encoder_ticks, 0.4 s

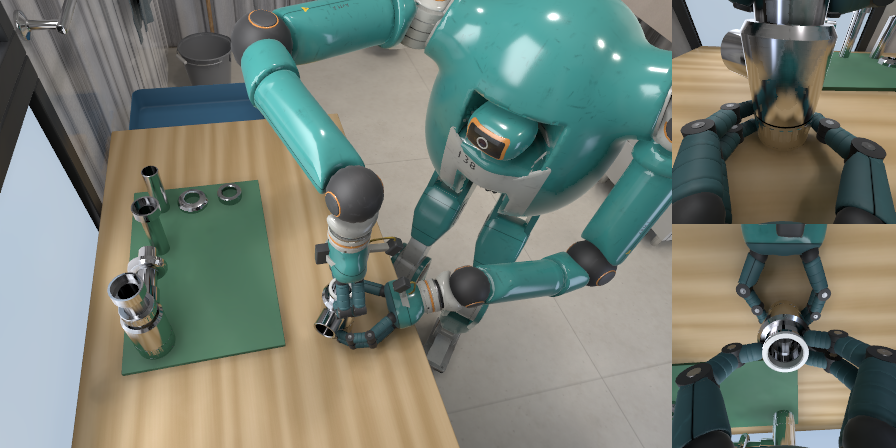R joints 103 51 -81 96 -88 80 -158, 508 -102 871, 1 2 -100, 70 71 2, 37, tips 0 -27 130, 12 27 131, -12 26 131. L joints 28 7 -30 101 -155 30 -106, 503 -95 785, 65 -71 -26, -74 -67 -1, 54, tips 0 36 145, 12 -36 146, -12 -35 146. Torso joints 430. Base. Camera 853 57 1508, -56 -30 -77, -55 83 7
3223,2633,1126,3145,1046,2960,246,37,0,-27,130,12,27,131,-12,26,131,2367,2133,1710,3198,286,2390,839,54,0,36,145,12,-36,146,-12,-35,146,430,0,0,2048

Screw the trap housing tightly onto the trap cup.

3223,2629,1115,3143,1045,2953,633,20,0,-8,119,12,9,123,-12,8,122,2364,2135,1707,3190,290,2381,838,39,0,-2,131,12,-4,137,-12,-5,138,433,0,0,2048
